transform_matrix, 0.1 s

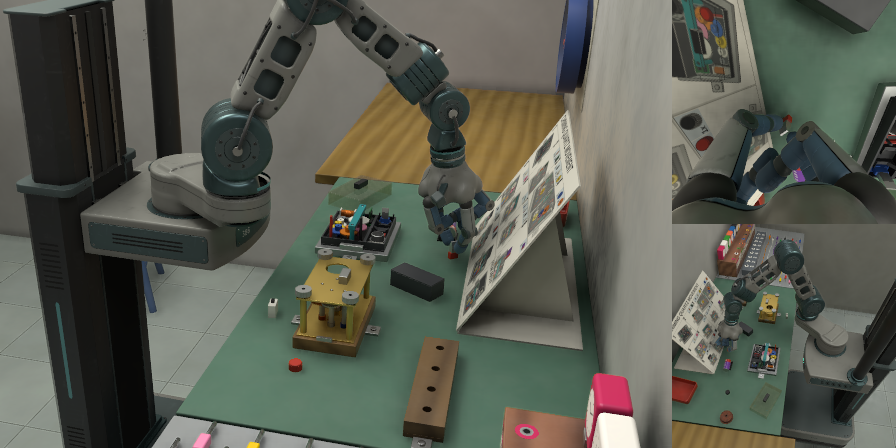R 543 77 35, 13 11 -99, -66 75 0, 15, tips 0 -15 158, -23 0 98, 0 18 158, -21 0 124. Base. Camera 650 -1205 617, -23 89 -40, 97 26 2
matrix: -0.736 -0.664 0.130 0.543 -0.655 0.747 0.113 0.077 -0.172 -0.002 -0.985 0.035; gripper: 0.015; thumb: 0.000 -0.015 0.158; index: -0.023 0.000 0.098; middle: 0.000 0.018 0.158; ring: -0.021 0.000 0.124
base: 0.000 0.000 0.000

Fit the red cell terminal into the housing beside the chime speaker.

matrix: -0.736 -0.664 0.132 0.544 -0.654 0.748 0.113 0.076 -0.174 -0.003 -0.985 0.034
